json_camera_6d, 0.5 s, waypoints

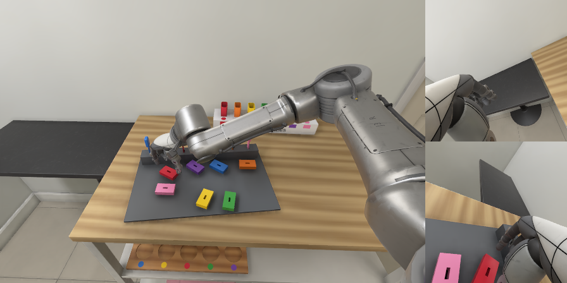R -152 83 675, 0 77 63, -86 -32 39, 48, tips 11 6 134, 16 95 135, 7 47 80, -11 43 71. L -494 -10 359, 0 77 63, 31 60 -74, 104, tips 9 10 133, 25 -112 135, 7 -113 135, -11 -113 131. Base. Head -18 39. Camera 1348, 0 -77 -63
{"right": {"position": [-0.152, 0.083, 0.675], "rotation": [-0.510, 0.544, -0.666, -0.860, -0.323, 0.395], "gripper": 0.048, "thumb": [0.011, 0.006, 0.134], "index": [0.016, 0.095, 0.135], "middle": [0.007, 0.047, 0.080], "ring": [-0.011, 0.043, 0.071]}, "left": {"position": [-0.494, -0.010, 0.359], "rotation": [0.950, -0.197, 0.243, 0.313, 0.601, -0.735], "gripper": 0.104, "thumb": [0.009, 0.010, 0.133], "index": [0.025, -0.112, 0.135], "middle": [0.007, -0.113, 0.135], "ring": [-0.011, -0.113, 0.131]}, "base": [0.000, 0.000, 0.000], "head": [-0.319, 0.683]}

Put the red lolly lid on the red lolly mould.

{"right": {"position": [-0.150, 0.103, 0.694], "rotation": [-0.503, 0.547, -0.669, -0.864, -0.318, 0.390], "gripper": 0.048, "thumb": [0.012, 0.006, 0.134], "index": [0.016, 0.095, 0.136], "middle": [0.007, 0.047, 0.080], "ring": [-0.011, 0.043, 0.071]}, "left": {"position": [-0.494, -0.010, 0.359], "rotation": [0.950, -0.197, 0.244, 0.313, 0.602, -0.735], "gripper": 0.104, "thumb": [0.009, 0.010, 0.133], "index": [0.025, -0.112, 0.135], "middle": [0.007, -0.113, 0.135], "ring": [-0.011, -0.113, 0.131]}, "base": [0.000, 0.000, 0.000], "head": [-0.316, 0.684]}
